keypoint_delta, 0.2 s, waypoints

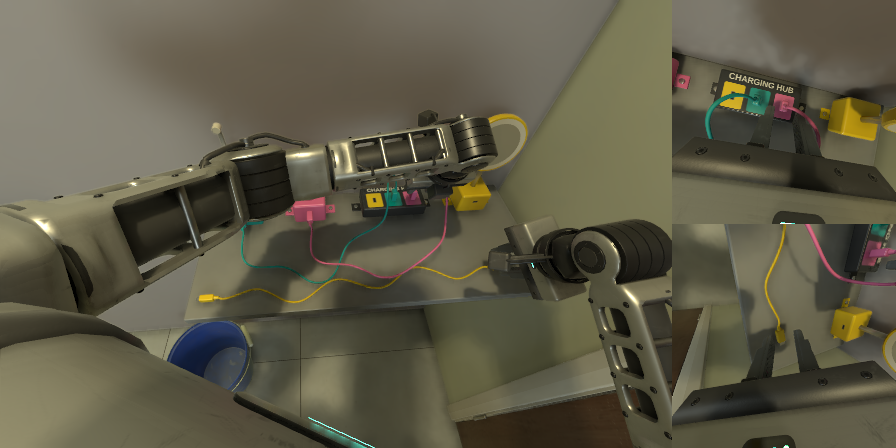R 296 441 259, 0 88 47, -30 -45 84, 28. L 174 428 428, -4 87 49, 100 -1 9, 27. Base. Camera 513, 0 79 61, 100 0 0

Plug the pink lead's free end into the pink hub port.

R501492524522505469522518475 L499459488489501500491502490 B500500500
